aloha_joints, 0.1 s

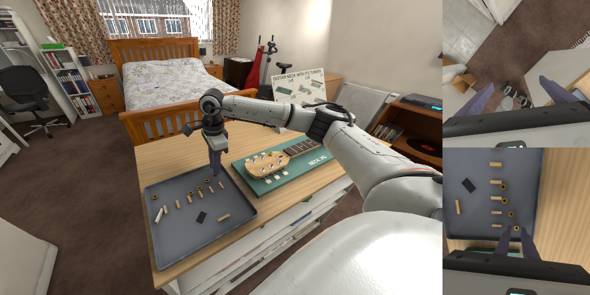R joints 80 46 -77 93 -97 96 -33, 499 -247 42, 0 0 -100, 98 -18 0, 26. L joints 121 59 -102 99 -72 101 -92, 439 322 202, 0 0 -100, 74 -68 0, 128. Torso joints 365. Base. Camera 142 -46 466, 66 -42 -62, -54 -84 0
[2.105, 1.028, -1.788, 1.728, -1.259, 1.771, -1.611, 1.00, 1.390, 0.794, -1.345, 1.625, -1.695, 1.676, -0.579, 0.21, 0.365, 0.000, 0.000, 0.000]

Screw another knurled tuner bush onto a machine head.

[2.105, 1.027, -1.787, 1.728, -1.259, 1.771, -1.611, 1.00, 1.387, 0.795, -1.346, 1.625, -1.697, 1.672, -0.578, 0.21, 0.365, 0.000, 0.000, 0.000]
